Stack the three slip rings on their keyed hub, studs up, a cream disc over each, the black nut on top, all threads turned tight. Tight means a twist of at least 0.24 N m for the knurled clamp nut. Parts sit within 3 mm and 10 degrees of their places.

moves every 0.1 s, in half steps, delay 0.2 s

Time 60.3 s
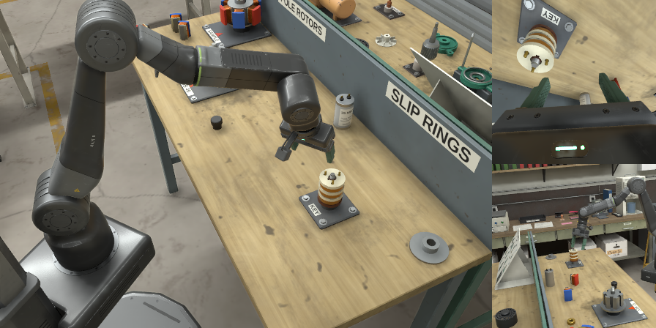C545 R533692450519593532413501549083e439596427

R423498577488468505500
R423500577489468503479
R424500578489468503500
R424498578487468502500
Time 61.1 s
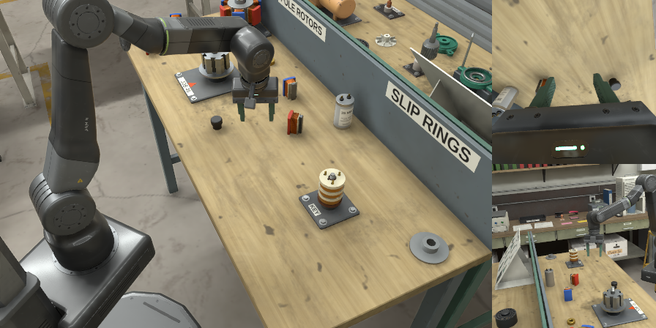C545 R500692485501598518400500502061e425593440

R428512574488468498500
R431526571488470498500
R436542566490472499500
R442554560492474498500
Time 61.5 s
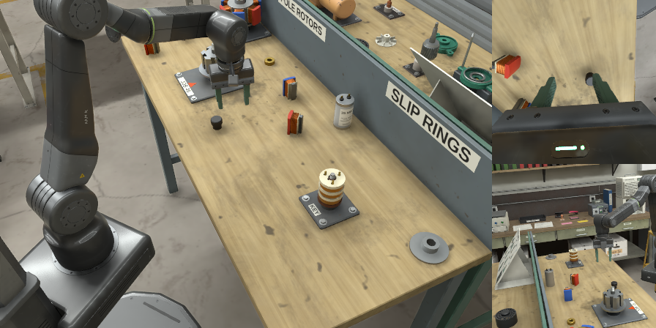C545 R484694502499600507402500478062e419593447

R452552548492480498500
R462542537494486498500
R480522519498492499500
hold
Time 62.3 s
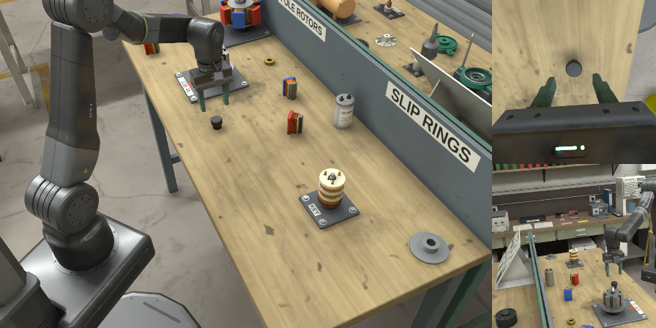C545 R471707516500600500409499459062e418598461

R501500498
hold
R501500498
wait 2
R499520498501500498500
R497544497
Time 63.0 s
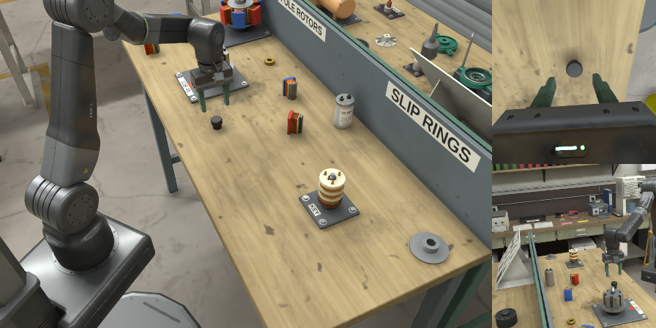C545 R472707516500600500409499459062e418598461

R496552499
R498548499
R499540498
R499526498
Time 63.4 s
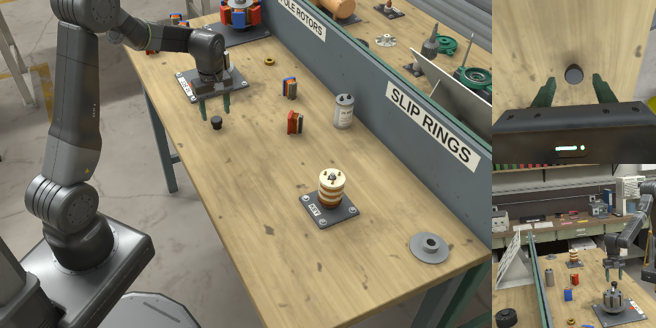C545 R471716516500600500409500459062e420600464

R499512498
hold
hold
R499498498500500500467
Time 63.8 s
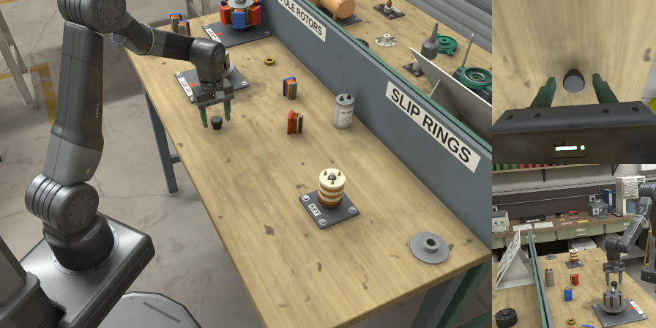C545 R471722516500600500409500459062e422602467

hold
hold
R500498500
hold
hold
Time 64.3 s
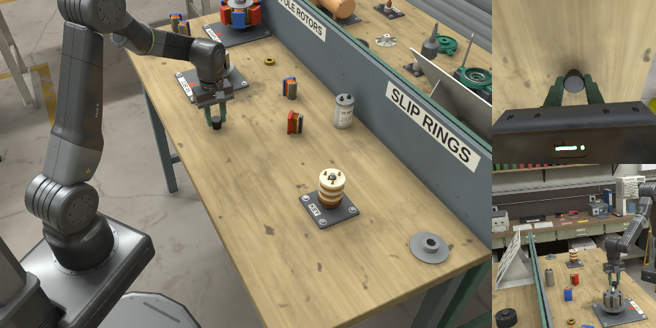C545 R471722516500600500409500459034e422602467

R499498498502500501494
hold
hold
hold
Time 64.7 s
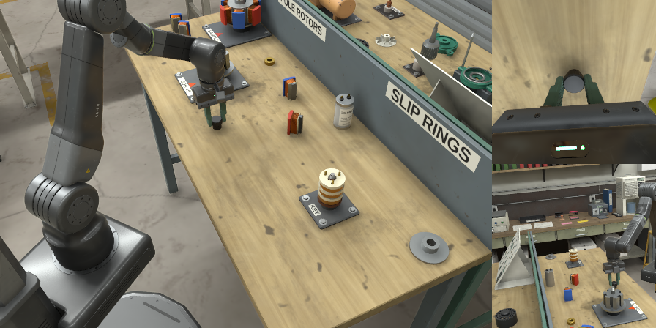C545 R471722516500600500409500459033e422602467

R498472499
R501444496501498498500
R514424481501492498500
R528414469500488500500
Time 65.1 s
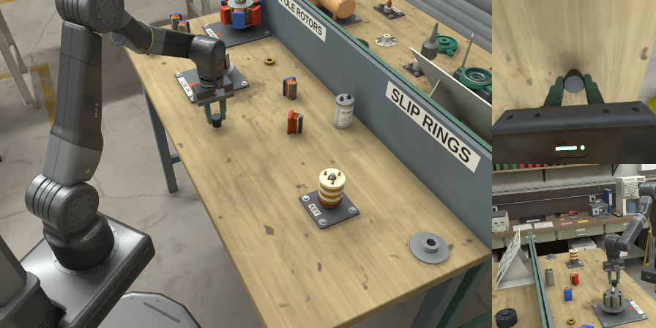C545 R471717516500600501409500459033e421601466

R540416456499482502500
R547424447498478499500
R551432442498478499500
R554438439500476500500
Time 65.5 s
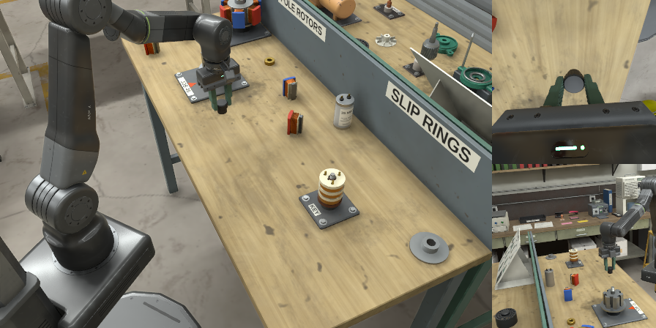C545 R478700508500600501414500449033e418596456

R560456432500472500500
R564474427500470500500
R569488425498470499500
R569496423499470498500
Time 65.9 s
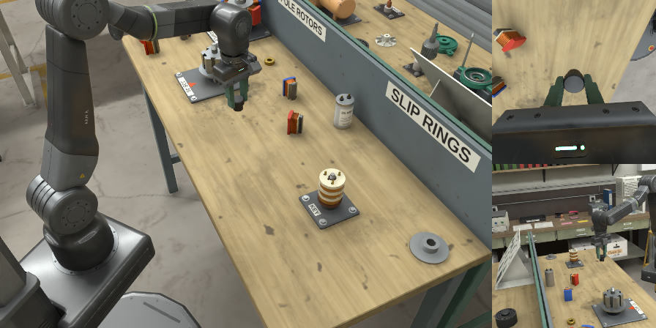C545 R491688494500600501426500433033e420593447

R569500425501470498500
R567500424500468500500
R567498422498468499500
R569498423499468498500
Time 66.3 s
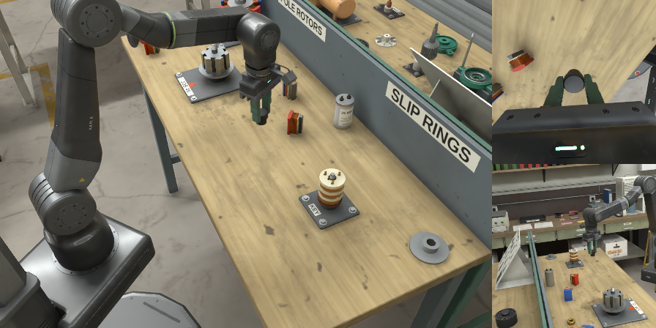C545 R507688477500600501444501417033e427594443

R569498425501468498500
R567500424500470500500
R567498424500470500500
R569498425501468498500
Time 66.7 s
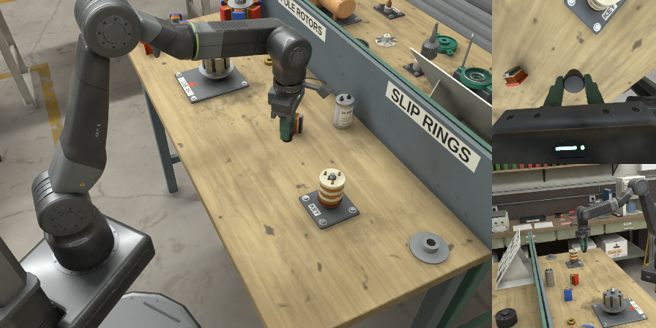C545 R523688460500600501465501406033e436597439

R569498425499468498500
R564498425498470499500
R554498437500474500500
R541498454501480498500
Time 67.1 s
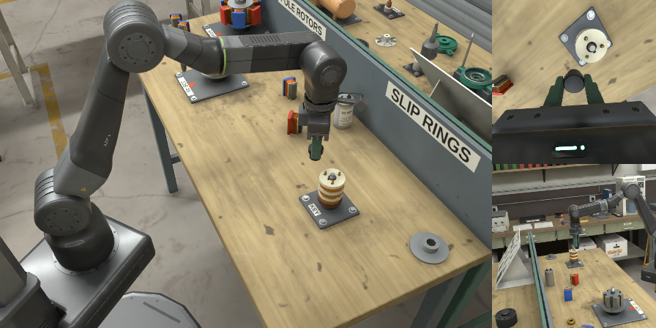C545 R538688443500600501489500401033e448603435

R520498475
R503498490500498500500
hold
R498498501
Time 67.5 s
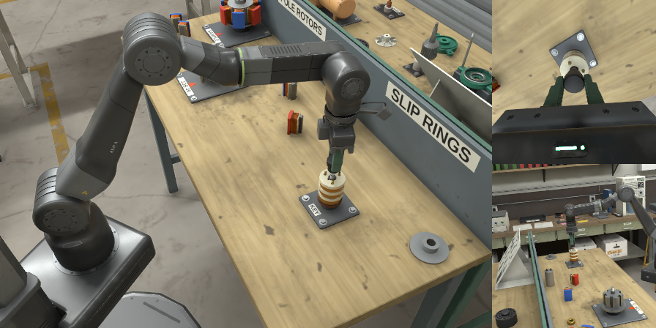C545 R546688435500600501500501400033e455607431

R498500501
R498506501498500499500
R496512501
R496516501
R498518499
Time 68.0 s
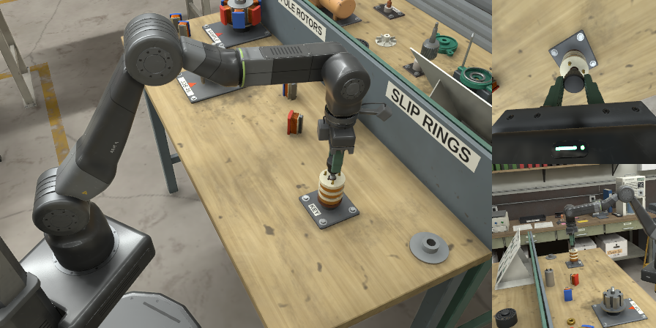C545 R546689435500600500501500400033e456608431

R498516499
R496512499500504500500
R498506501500528500500
R498506501500558500500
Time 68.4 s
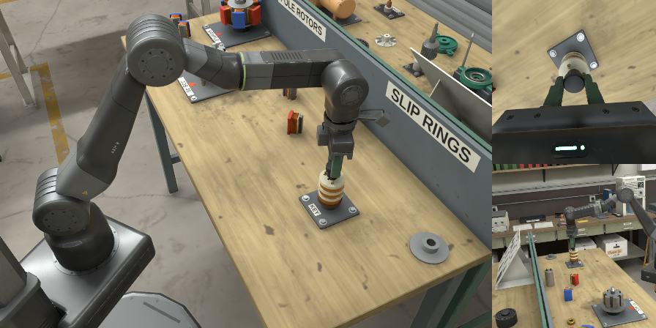C545 R546692435500600500500500400034e457608432

R498506501500584500500
R498506501500602500500
R498506501498608499500
R498506501500608500500
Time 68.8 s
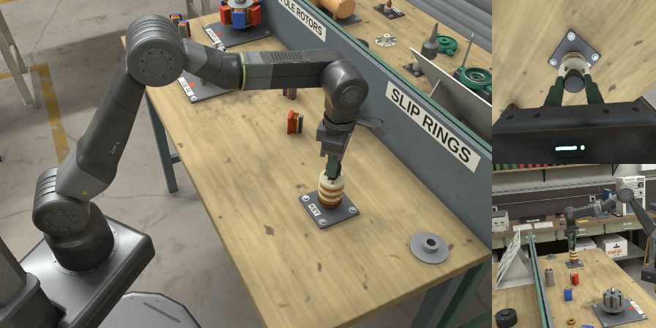C545 R546693435500600500453500412033e457608432

R498506501500608500500
R498506501500608500500
R496506501500610500500
R496506501500610500500
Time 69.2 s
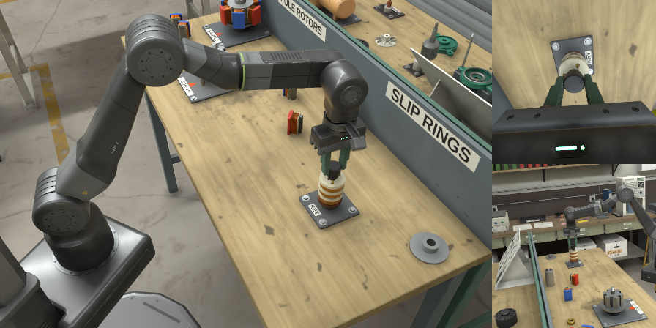C545 R546693435500600500403500474033e457608432

R496506501500608500500
R496506501500608500500
R496506501500610500500
R496506501500610500500
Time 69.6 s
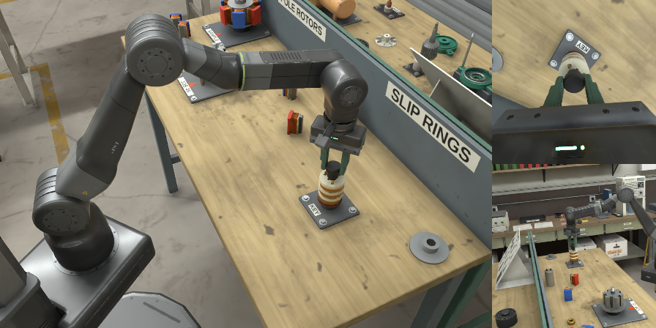C545 R546693435500600500415500553033e456608432

R496506501500608500500
R496506501500608500500
R496506501500608500500
R496506501500610500500
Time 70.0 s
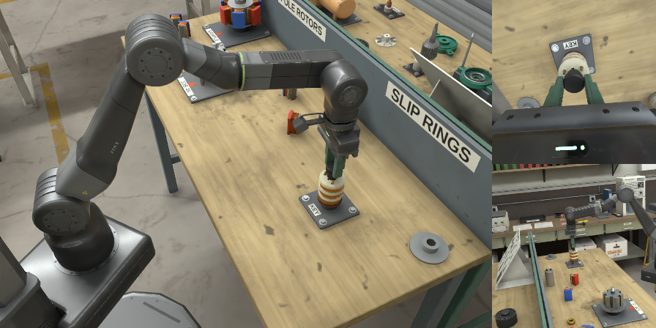C545 R546693435500600500481500598033e456608432

R496506501500610500500
R496506501500608500500
R498506501500608500500
R498506501500610500500
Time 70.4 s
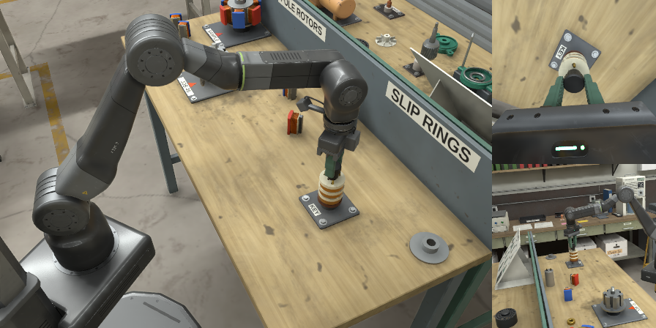C545 R546693435500600500559500580033e456608432

R498506501500610500500
R498506501500608500500
R498506501500608500500
R498506501500608500500
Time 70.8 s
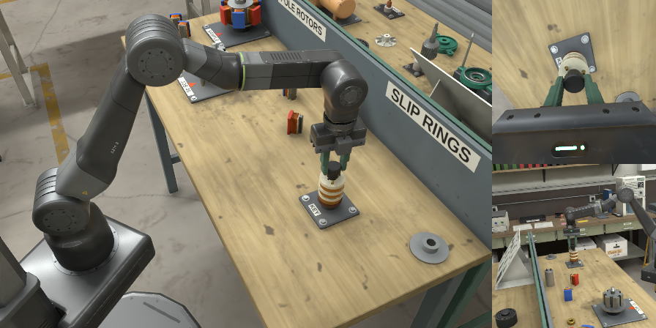C545 R546693435500600500599500511033e457608432

R498506501500610500500
R498506501500606500500
R498506501500592500500
R498506501500574500500
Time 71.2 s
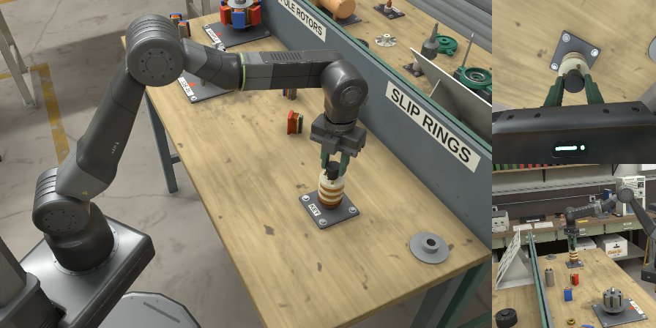C545 R546693435500600500576500435033e457608432

R498506501500544500500
hold
hold
hold
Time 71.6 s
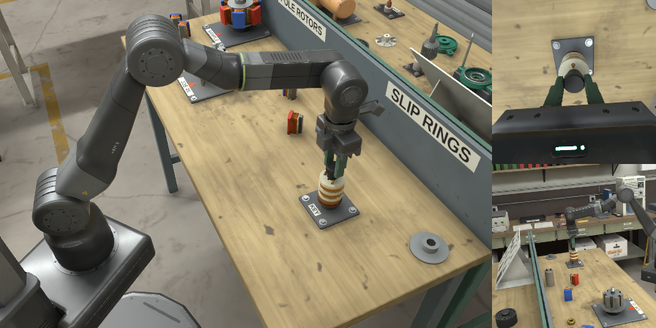C545 R546693435500600500541500409033e457608432

R498506501500500500515
hold
hold
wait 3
R496496501500484500500
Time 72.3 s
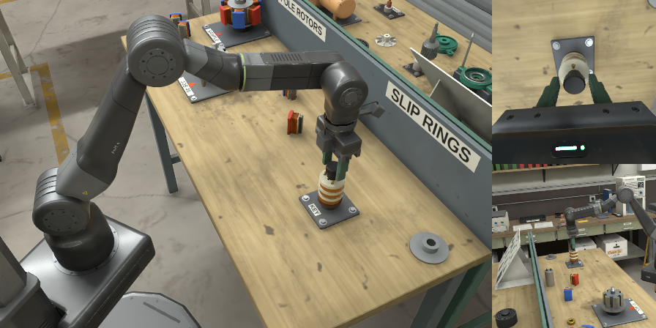C545 R546694435500600500540500409048e457609432

R496498499500456500500
R498498499500428500500
R498498499500406500500
R496498499500396500500
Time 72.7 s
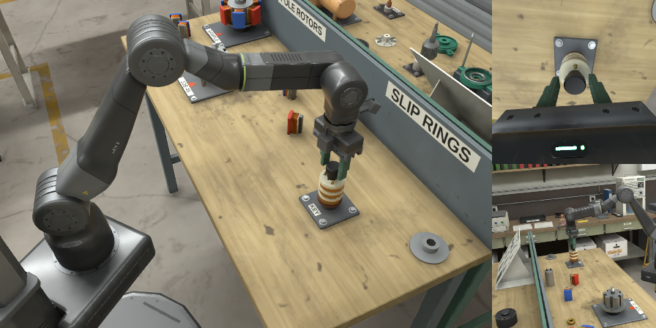C545 R546694435500600500560500420048e457608432

R496498499500394500500
R498496499500392500500
R498498499500392500500
R496498499500392500500
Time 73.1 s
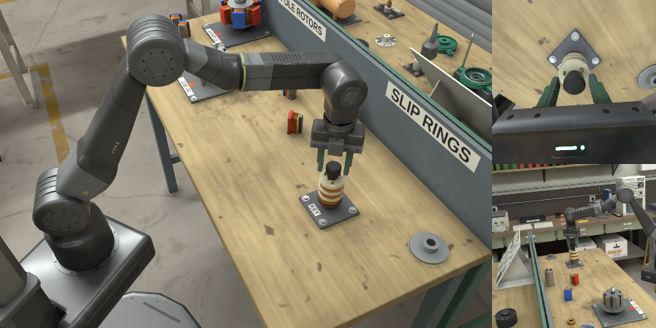C545 R546694435500600500599500487048e457608432

R496498499500392500500
R498498499500392500500
R498498499500392500500
R496498499500392500500
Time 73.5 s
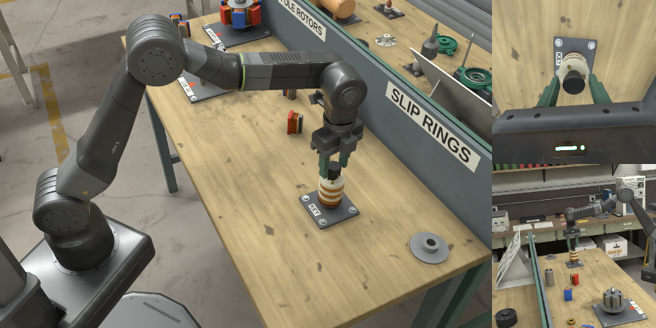C545 R546694435500600500577500564048e457608432

R496496499499392502500
R498496499499392502500
R498498499500392500500
R498498499500392500500
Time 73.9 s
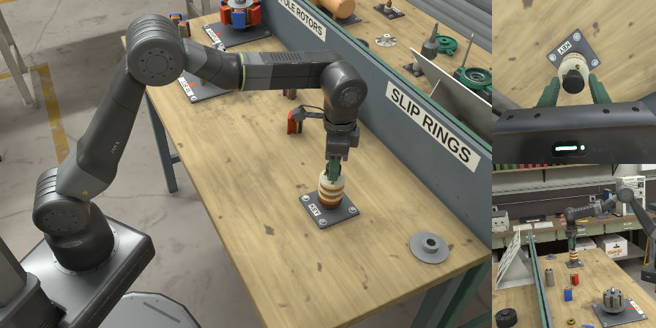C545 R546693435500600499505501600048e457608432

R496498499500392500500
R496498499500392500500
R498498499500392500500
R498498499500392500500
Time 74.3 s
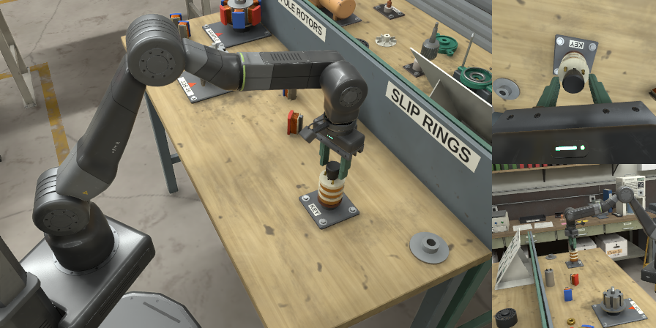C545 R546694435500600500430500571048e457608432

R496498501500392500500
R496498499500392500500
R498498499500392500500
R498498499500392500500
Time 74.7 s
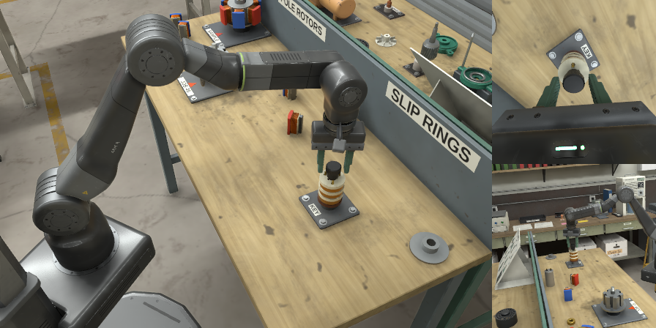C545 R546693435500600500400500496048e456608432

R498496499500392500500
R496496499500392500500
R496498499500392500500
R498498499500400500500
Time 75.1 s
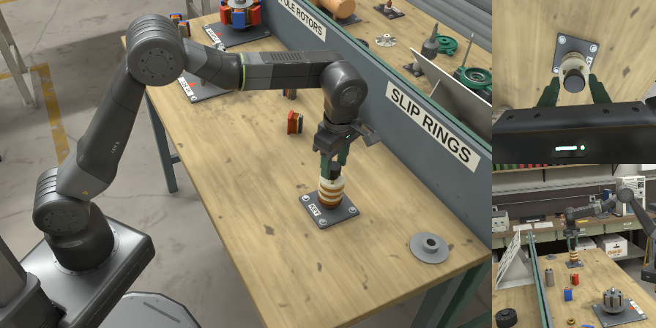C545 R546693435500600500435500424048e457608432

R498498499500416500500
R498498499500442500500
R496498499500474500500
hold
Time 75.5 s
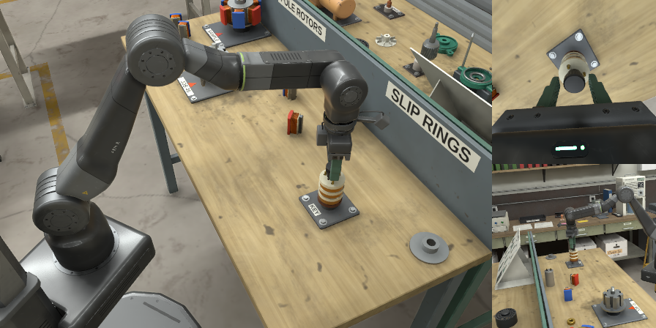C545 R546693435500600500499500400048e457608432

hold
R498498501500502500480
hold
R498498499
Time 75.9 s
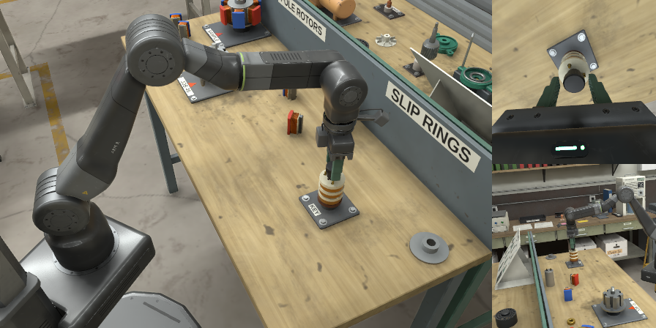C545 R546693435500600500505500400048e457608432

hold
hold
hold
hold
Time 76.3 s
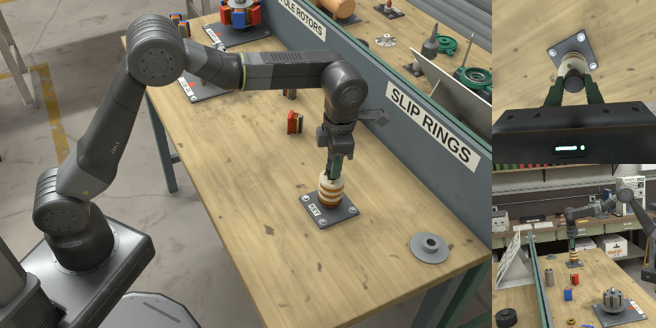C545 R546693435500600500505500400034e457608432

R498498501500500500494
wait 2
R498498501501530498500
R498498501501562498500
R498498501500586500500
R498498501501600498500
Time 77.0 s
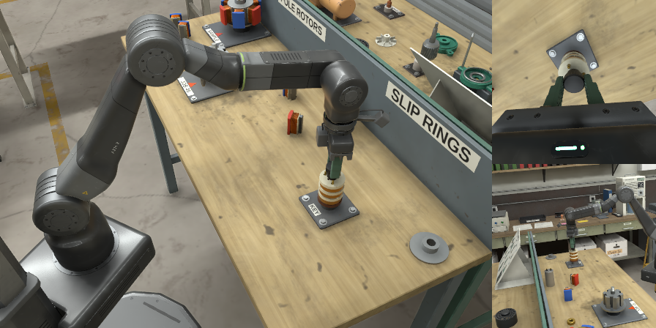C545 R546693435500600499495499400033e457608432

R498498501501608498500
R498498501500610500500
R498498501500610500500
R498498501501610498500
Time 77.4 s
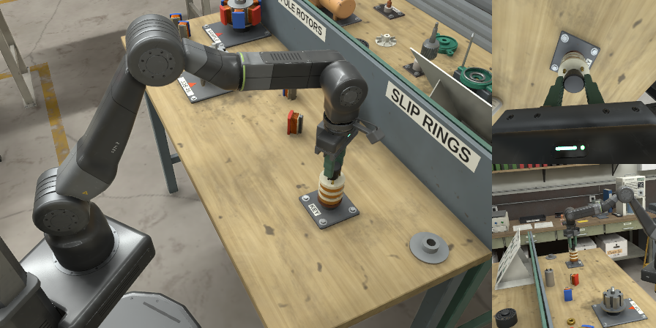C545 R546693435500600500431500428033e457608432

R496498501501610498500
R496498501500610500500
R496498501500610500500
R496498501500608500500
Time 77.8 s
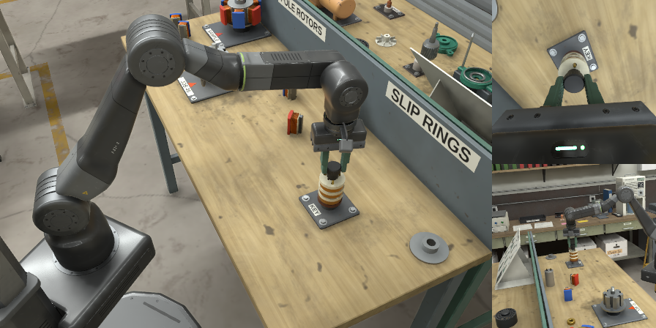C545 R546693435500600500400500503033e457608432

R496498501498608499500
R496498501498610499500
R496498501500610500500
R496498501500610500500
